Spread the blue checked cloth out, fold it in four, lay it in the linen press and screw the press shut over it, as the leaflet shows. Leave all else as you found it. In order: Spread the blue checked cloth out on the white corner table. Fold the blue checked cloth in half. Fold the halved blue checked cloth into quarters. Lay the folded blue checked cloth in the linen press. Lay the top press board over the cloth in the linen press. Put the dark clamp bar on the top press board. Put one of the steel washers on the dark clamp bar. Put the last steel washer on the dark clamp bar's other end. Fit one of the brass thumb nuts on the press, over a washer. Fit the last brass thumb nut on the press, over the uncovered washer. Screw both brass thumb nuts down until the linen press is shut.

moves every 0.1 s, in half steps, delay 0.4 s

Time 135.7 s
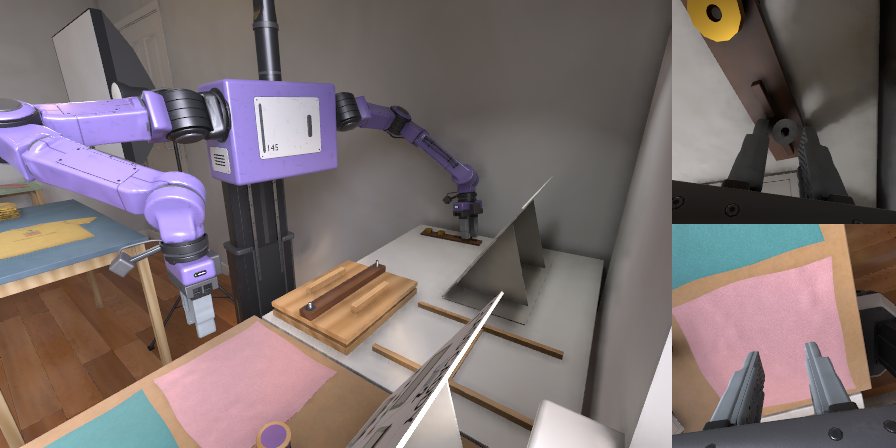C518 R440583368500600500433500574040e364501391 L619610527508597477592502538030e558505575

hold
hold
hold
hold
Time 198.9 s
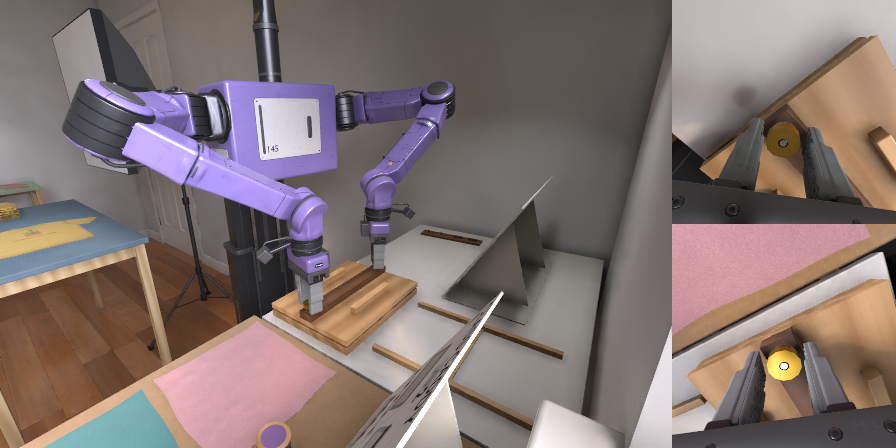C518 R483598405500600500429500571038e421498370 L526598455499600500521500402038e575492501

R500500500500378500500e496508499 L500500502500376500500e501502502
R500500500500378498500 L500498500500378500500e501500502
R498500500500380498500 L500500500500378500500
R500498500500380500500 L500500500500378500500e501504502
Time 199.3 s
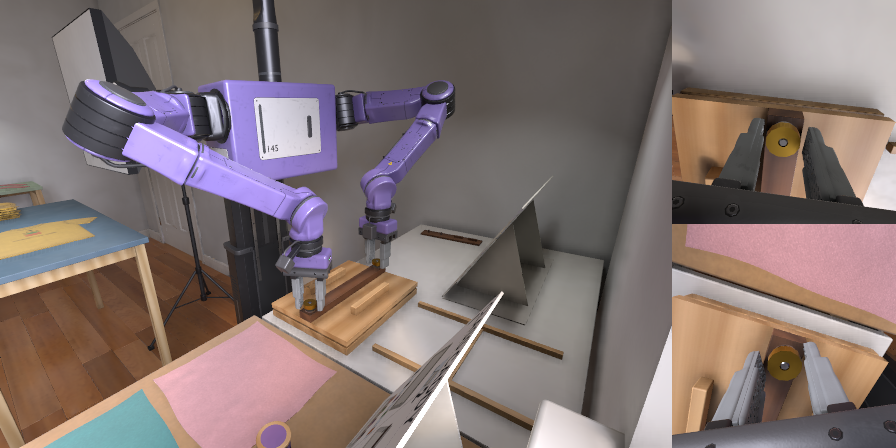C518 R483598405500600500400500490038e421499370 L526598455500600499590500455038e575492501

R500498500500378500500 L500500500500376500500
R500500500500378500500e498504500 L500500500500376500500e501506502
R500500500500378500500 L500500500500378500500
R500500500500378500500e494504499 L500500502500378500500
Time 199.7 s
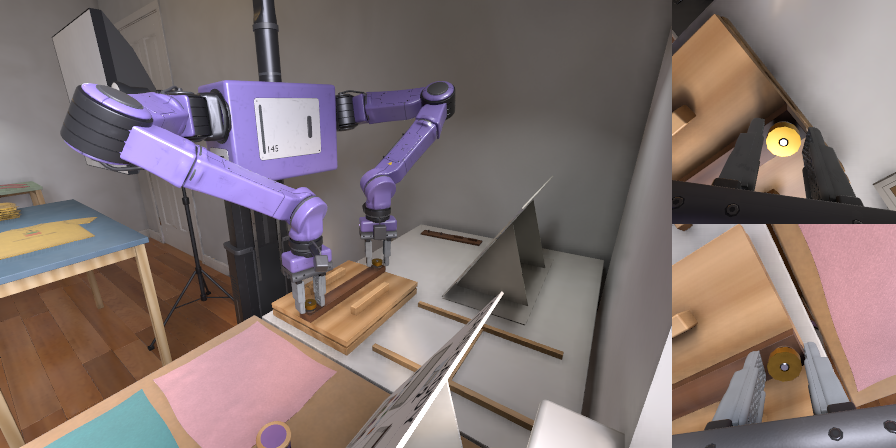C518 R483598404500600500429500430038e420499370 L526598455500600499597500523038e575492501

R500500500500386500500 L500498500500384500500
R500500500500422500500 L500500500500420500500
L500500500
hold
